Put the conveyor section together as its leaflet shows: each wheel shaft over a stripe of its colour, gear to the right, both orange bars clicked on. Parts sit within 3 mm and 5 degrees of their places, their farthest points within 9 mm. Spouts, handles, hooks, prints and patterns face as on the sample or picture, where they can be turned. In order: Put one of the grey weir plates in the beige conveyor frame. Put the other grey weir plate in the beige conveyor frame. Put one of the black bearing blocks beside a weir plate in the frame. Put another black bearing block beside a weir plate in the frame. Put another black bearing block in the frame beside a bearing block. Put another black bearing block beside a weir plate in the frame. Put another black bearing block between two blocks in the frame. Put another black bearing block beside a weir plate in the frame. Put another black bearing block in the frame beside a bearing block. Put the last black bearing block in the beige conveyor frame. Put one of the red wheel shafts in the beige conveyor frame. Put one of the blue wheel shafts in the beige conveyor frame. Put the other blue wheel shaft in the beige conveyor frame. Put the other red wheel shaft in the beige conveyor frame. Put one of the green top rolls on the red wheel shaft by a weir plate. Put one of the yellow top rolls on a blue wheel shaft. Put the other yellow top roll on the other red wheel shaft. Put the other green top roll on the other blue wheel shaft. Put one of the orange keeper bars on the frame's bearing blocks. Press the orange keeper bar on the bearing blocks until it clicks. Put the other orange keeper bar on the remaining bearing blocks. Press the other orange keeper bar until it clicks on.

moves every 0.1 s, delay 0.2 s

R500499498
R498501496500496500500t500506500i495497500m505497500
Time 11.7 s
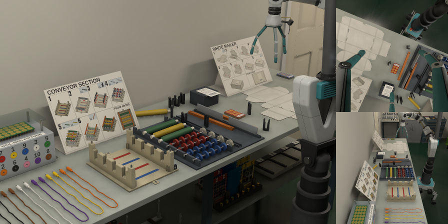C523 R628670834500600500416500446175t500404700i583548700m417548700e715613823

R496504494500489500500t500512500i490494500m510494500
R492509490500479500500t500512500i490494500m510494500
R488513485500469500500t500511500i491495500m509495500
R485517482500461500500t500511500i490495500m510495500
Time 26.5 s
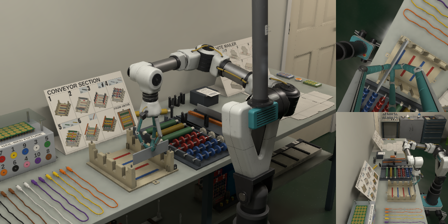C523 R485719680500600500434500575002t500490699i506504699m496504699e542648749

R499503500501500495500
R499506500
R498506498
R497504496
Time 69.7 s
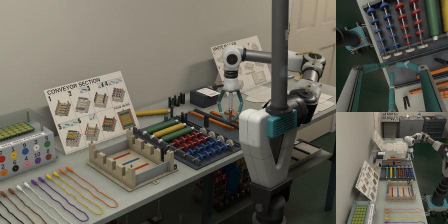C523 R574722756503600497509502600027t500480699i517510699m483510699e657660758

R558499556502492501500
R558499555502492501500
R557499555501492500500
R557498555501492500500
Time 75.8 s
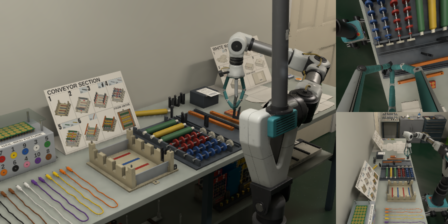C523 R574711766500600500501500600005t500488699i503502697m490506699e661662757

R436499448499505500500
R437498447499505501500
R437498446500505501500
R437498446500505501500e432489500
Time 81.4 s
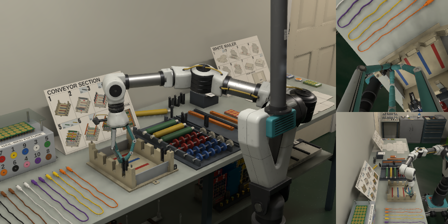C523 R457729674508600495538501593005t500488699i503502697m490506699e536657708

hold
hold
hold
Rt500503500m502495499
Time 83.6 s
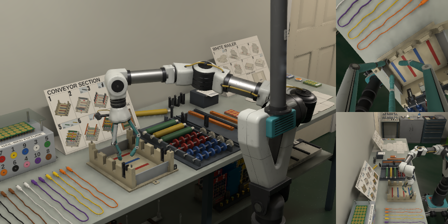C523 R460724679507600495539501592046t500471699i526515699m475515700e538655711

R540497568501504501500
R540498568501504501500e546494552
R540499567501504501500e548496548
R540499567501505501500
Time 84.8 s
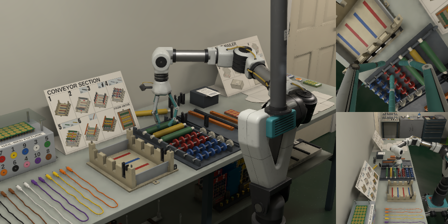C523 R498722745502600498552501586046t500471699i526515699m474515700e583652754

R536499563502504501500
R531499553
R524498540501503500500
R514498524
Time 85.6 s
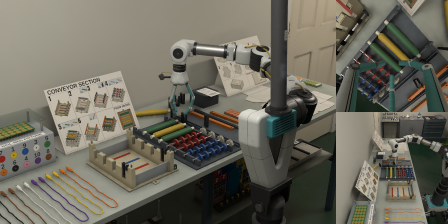C523 R515722775500600500557500582046t500471699i526515699m474515700e603653761

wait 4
R499499498
hold
hold
R500498498 B502498500
B510493500
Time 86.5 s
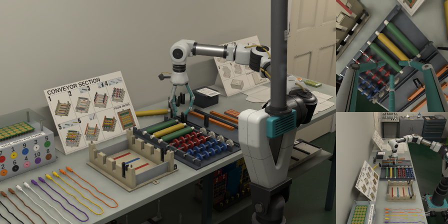C523 R515722775500600500557500582046t500471699i526515699m474515700e603653761

B520485500
B529477499
B537471499
B544466499
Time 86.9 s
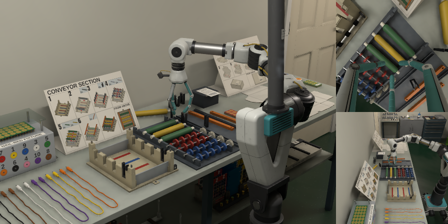C523 R513721781501600500557499582046t500471699i526515699m474515700e602653767

B548463499
B550462499
B550464499
B546466499
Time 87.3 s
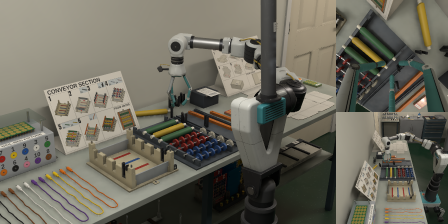C523 R513722807500600500558500582046t500471699i526515699m474515700e602653790

B541469499
B534474499
B526481499
B515489499
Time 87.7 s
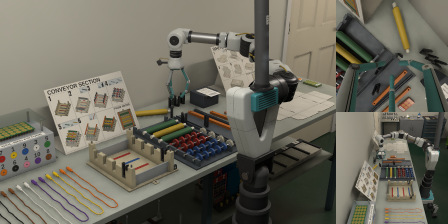C523 R512722832500600500558500581046t500471699i526515699m474515700e600653815

B506496500
hold
hold
hold
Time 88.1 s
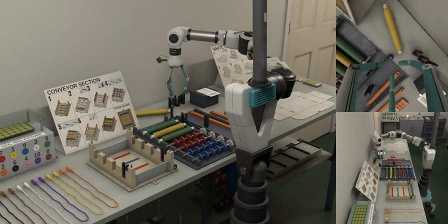C523 R511722839500600500558500581046t500471699i526515699m474515700e598652825

hold
hold
hold
hold
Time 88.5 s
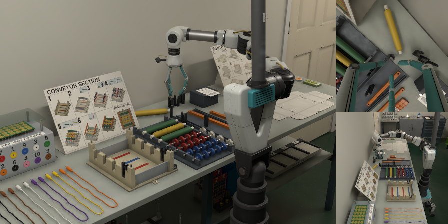C523 R511722839501600500558500581046t500471699i526515699m474515700e598652824

hold
R500501498
R500512497
R499525497
R499534496
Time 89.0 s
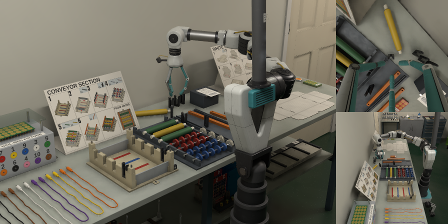C523 R511722839500600500558500581046t500471699i526515699m474515700e599653825

R499535496500499501500
R499524496
hold
R500503498
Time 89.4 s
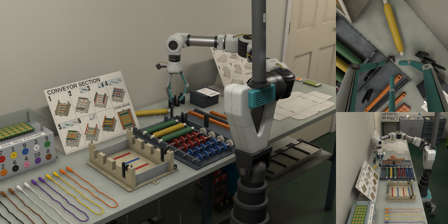C523 R511731838500600500558500582046t500471699i526515699m474515700e599657825

hold
hold
hold
hold
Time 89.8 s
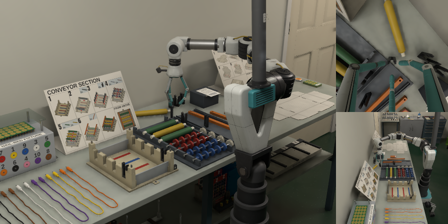C523 R511735838500600500557501582046t500471699i526515699m474515700e599659826

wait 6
R500505499501501499500
R500511499501502499500
R500516498
R500516498
R500511498
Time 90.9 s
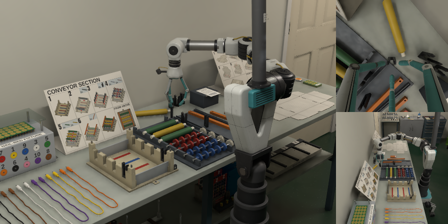C523 R511737838500600500558500581046t500471699i526515699m474515700e599659826

hold
hold
hold
Rt500505500i496498500m505497500
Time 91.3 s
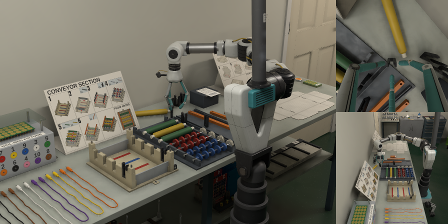C523 R511741838500600500559499581046t500471699i526515699m474515700e599661826

Rt500510500i491495500m510494500
Rt500511500i490494500m510494500
Rt500509500i491495500m504497500
Rt500501500i499499500
Rt500504498i495494497m505497498
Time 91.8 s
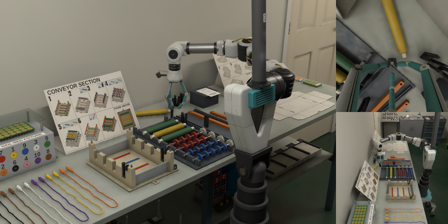C523 R511741838500600500559499581030t500478699i520512700m483510700e599661826

Rt500505498i493493497m507496498
Rt500506498m507496498
hold
Ri494492498
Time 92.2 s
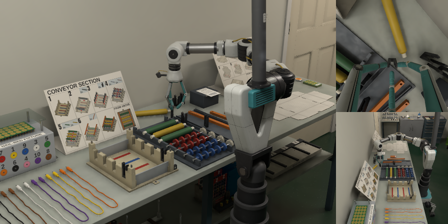C523 R511741838500600500559499581025t500479699i519513699m488507698e599661826

hold
hold
hold
hold
hold
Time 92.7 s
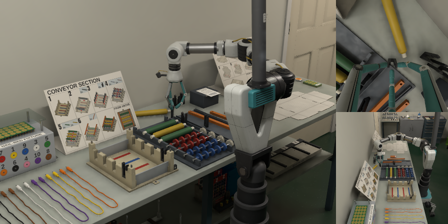C523 R511741838500600500559499581023t500479699i518513699m491505697e599661826

hold
R500486499
R500471499i495491498
R500450498
R500436496
R498429486500498500500e496469494
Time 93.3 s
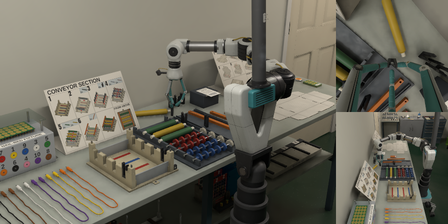C523 R511736838500600500559499581023t500479699i519513700m491505697e599660826

R496432474500495500500e495469493
R492451453500491500500e493476493
R490473436500488499500e488486494
R488489425500486499500e485491493
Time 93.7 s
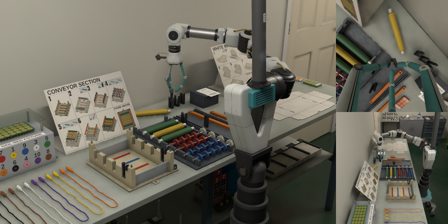C523 R510714833500600500556500583023t500479699i519512700m491505697e599650824

R487497420500485499500
R487498419500484500500
R487500418499484500500
R487501419499484500500
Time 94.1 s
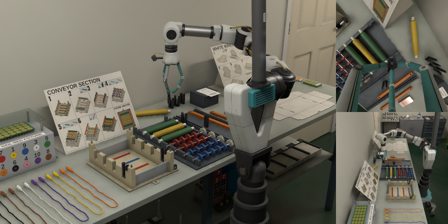C523 R505710810500600501543499590023t500479699i519512700m491505697e594646822

R487500419499485500500
R487499418500484500500e463494482
R487499418500484500500e460492478
R487500418500484500500
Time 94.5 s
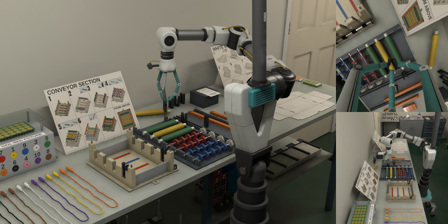C523 R501711784500600501526499597023t500479699i519512700m491505697e584644818

R487499419499484500500
R488499418499484500500
R487500419499484500500
R487500419500485500500
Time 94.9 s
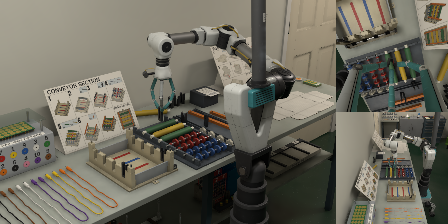C523 R496710758500600501508499600023t500479699i519512700m491505697e570642810

R487501420500485500500
R489506426500486500500
R491514436499487500500
R494522456499491500500e476509475
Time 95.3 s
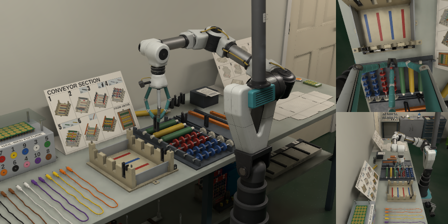C523 R491711732500600501490499600023t500479699i519512700m491505697e554641797

R496527475
R499521490
R500512496
hold
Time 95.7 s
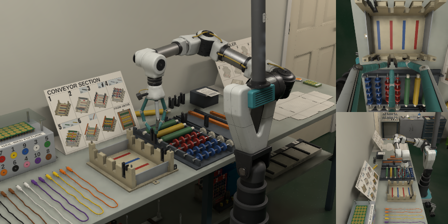C523 R489718718501600501480499598023t500479699i519512700m491505697e544643787

hold
hold
hold
hold
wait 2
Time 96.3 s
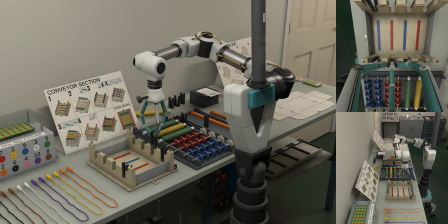C523 R489720718501600500480500598023t500479699i519512700m491505697e544644787

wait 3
R501503499501499501500
R502507499502499501500
R502512498
R502515498
R501519498501500500500
R501522499
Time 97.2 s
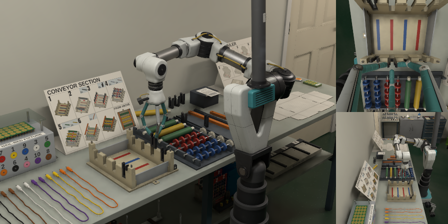C523 R489722718500600502479498598023t500479699i519512700m491505697e543645787

R500522499
R500520499
R500513499
hold
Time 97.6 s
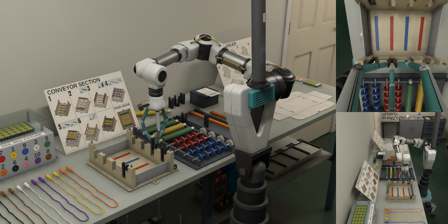C523 R489729718500600502480498598023t500479699i519512700m491505697e542648787

hold
hold
hold
hold
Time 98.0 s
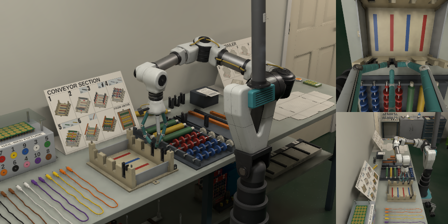C523 R489732718500600502479498598023t500479699i519512700m491505697e542650787

Rt500503500i497496499
Rt500501500i500500501
Rt500499500i501500500m499501500
Rt500498500i501501500m498501500
Ri502501499m497502500
Rt500497500i503501500m497502500
Rt500494500i505502500m489506501
Ri503501500m489507502
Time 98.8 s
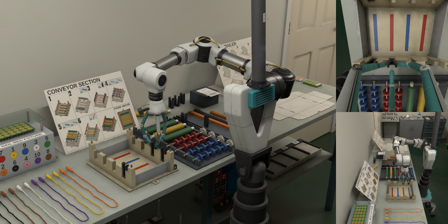C523 R489732718500600502479498598028t500476699i521514700m489506697e542650787

Rt500498500m490506502
Ri500499500
hold
hold
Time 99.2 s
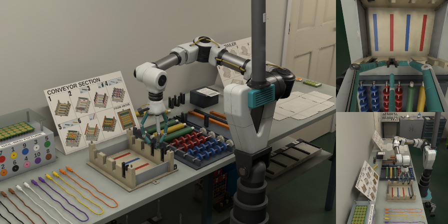C523 R489732718500600502480498598043t500471700i525515700m477513699e542650787

R500487499t500505500i495497500m504497500
R501475502
R504468517500505500500t500505500i495497500m504497500
R509471536500511500500t500501500i499499500m501500500
R513480557500517500500t500505499i494496498m506497498
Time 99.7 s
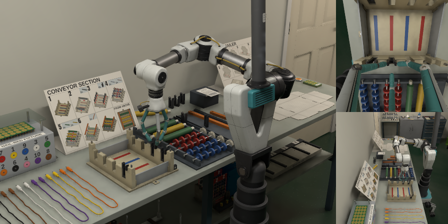C523 R489728718500600502480498598034t500476699i520512700m480511699e543648787

R515489571500520500500t500502500i498499500m502499500
R517495578500522500500t500502499i496498499m503498499
R517498581500523500500t500504499i494497499m505497499e553500545
R518499582500524500500t500500501i501501501m500500501
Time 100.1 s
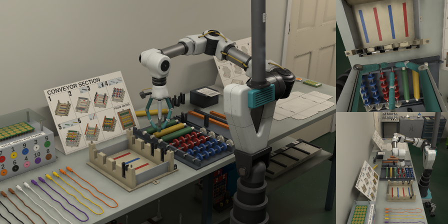C523 R493722737500600502498498600026t500480699i516509699m483509699e553645798

R518499582500524500500i503502501
R518500581500524500500t500498501
R517500581500523500500
R517499581500523500500m499501500
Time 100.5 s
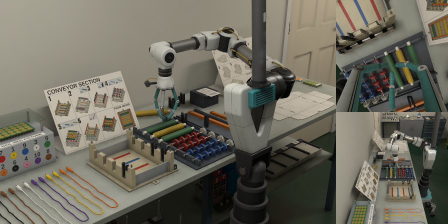C523 R499722764500600501525499597025t500480700i517510700m484509700e571645812

R517499581500524499500
R517499581500524499500
R517499581500524500500e539503513
R517499581501523500500e535505511
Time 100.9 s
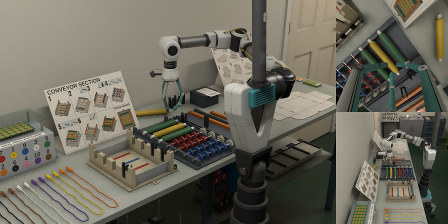C523 R505722791500600500549499587027t500480700i517510700m483510700e587648820

R517498581501523500500e529503508
R517498581501523500500
R517498581501523500500
R518499581501523500500
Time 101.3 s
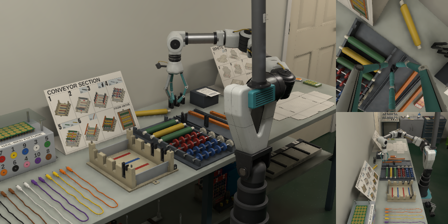C523 R511722818501600500571500571027t500480700i517510700m483510700e599649824

R518499581501523500500
R517499581501523501500
R518499581501523501500
R518499581501523500500
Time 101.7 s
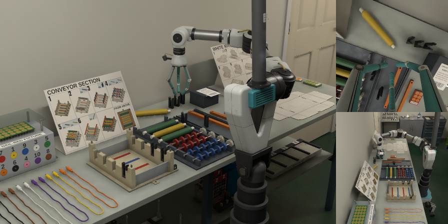C523 R517722845501600500587500550027t500480700i518510700m483510700e604651825

R517501578501522500500
R514512565501519500500
R511524549501515500500
R507533530501509500500
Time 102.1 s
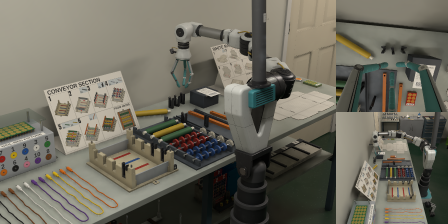C523 R523722872500600499596500526027t500480700i518510700m483510700e601654825

R503534515
R501524505
R501513500
hold
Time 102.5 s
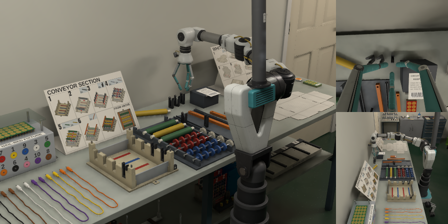C523 R525733882500600499599500516027t500480700i518510700m483510700e595660825

hold
hold
hold
hold
R500498498
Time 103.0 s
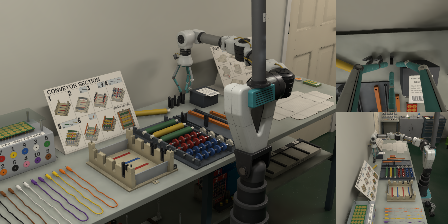C523 R525735882500600500599500516027t500480700i518510700m483510700e595661825

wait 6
R500504497501502500500
R500511497501504500500
R501517497
R500519498
R500513498500501500500
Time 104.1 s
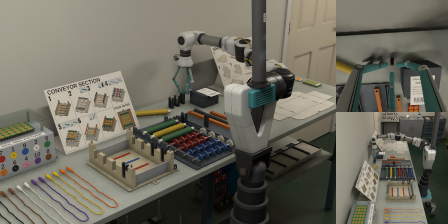C523 R525737882500600500599500513027t500480700i518510700m483510700e595662825

R500506498
hold
hold
hold
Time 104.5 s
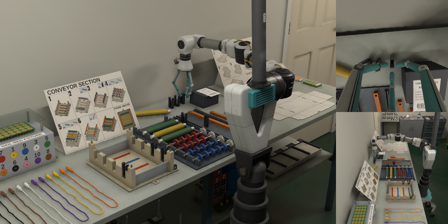C523 R525741882500600500599500512027t500480700i518510700m483510700e596664825

Rt500506500i495497500m505497500
Rt500511500i490494500m510494500
Rt500504499i495497498m505497498
Rt500501500i499499500m501499500
Rt500501500i499499500m501500500
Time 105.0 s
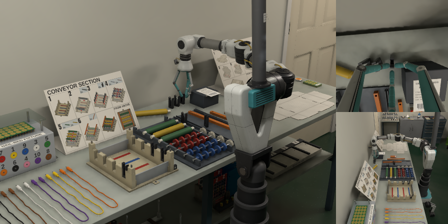C523 R525742882500600500599500512012t500488700i512507700m489506700e596664825

Rt500507499i493496499m506496499
Ri492495498m508496498
hold
Rt500505498i495493497
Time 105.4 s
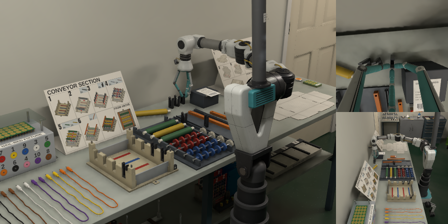C523 R525742882500600500599500512008t500489700i510507700m493504699e596664825

hold
hold
hold
hold
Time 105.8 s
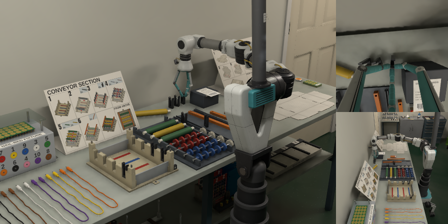C523 R525742882500600500599500512005t500489699i509508699m496503698e596664825

hold
R500485498
R500469498
R500448497
R499433494i496492498
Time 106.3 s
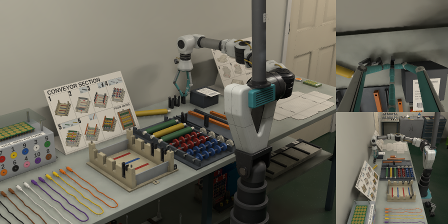C523 R525740882500600500599500512005t500489699i509508699m496503698e596664825

R495429484
R490434470e499467494
R483454450e507473496
R477475435500499500500
